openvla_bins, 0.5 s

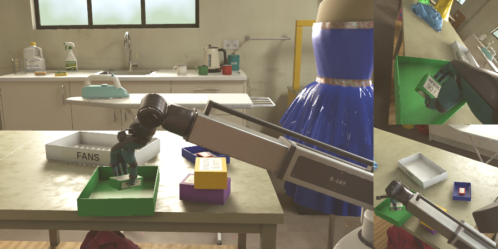R -174 147 1121, 1 98 22, -72 -15 68, 45, tips 16 15 122, 22 75 123, 4 74 123, -13 74 119, -28 70 108. Camera 474, -1 -97 -23

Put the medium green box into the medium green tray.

128 149 133 128 128 128 82 127 129 127 128 128 129 129 127 128 128 128 128 128 128 128
